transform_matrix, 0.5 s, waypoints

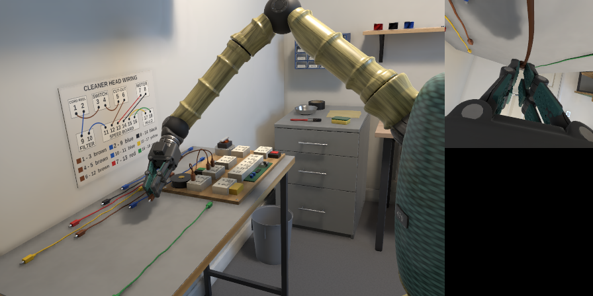R 789 -226 87, 17 84 -51, -98 20 0, 11. Camera 500 701 499, 9 -95 -31, -100 -7 -6
matrix: -0.100 -0.980 0.173 0.789 -0.502 0.200 0.842 -0.226 -0.859 -0.003 -0.512 0.087; gripper: 0.011

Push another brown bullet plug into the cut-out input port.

matrix: 0.038 -0.999 -0.005 0.759 -0.889 -0.036 0.456 -0.273 -0.456 -0.013 -0.890 0.224; gripper: 0.000
